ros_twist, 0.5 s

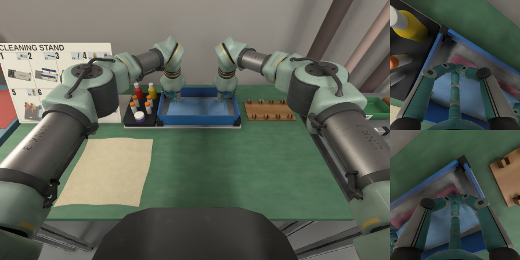R 725 -123 57, 31 -7 -95, -84 -49 -24, 1, tips 0 -8 146, 7 4 145, -9 6 146. L 726 89 57, 31 7 -95, 83 -51 23, 3, tips 0 9 145, 8 -2 146, -9 -5 146. Base. Head 0 48. Camera 107 -1 537, 66 0 -75, 0 -100 0

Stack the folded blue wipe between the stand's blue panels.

right_twist: {linear: {x: 0.014, y: 0.011, z: 0.003}, angular: {x: 0.00, y: 0.00, z: 0.00}}
right_gripper: {position: 0.027}
right_thumb: {thumb_x: 0.000, thumb_y: -0.012, thumb_z: 0.000}
right_index: {index_x: 0.011, index_y: 0.007, index_z: 0.001}
right_middle: {middle_x: -0.010, middle_y: 0.006, middle_z: 0.001}
left_twist: {linear: {x: 0.014, y: -0.012, z: 0.002}, angular: {x: 0.00, y: 0.00, z: 0.00}}
left_gripper: {position: 0.027}
left_thumb: {thumb_x: 0.000, thumb_y: 0.007, thumb_z: 0.000}
left_index: {index_x: 0.011, index_y: -0.008, index_z: 0.002}
left_middle: {middle_x: -0.012, middle_y: -0.007, middle_z: 0.002}
cmd_vel: {linear: {x: 0.000, y: 0.000}, angular: {z: 0.000}}
head: {pan: 0.00, tilt: 0.00}
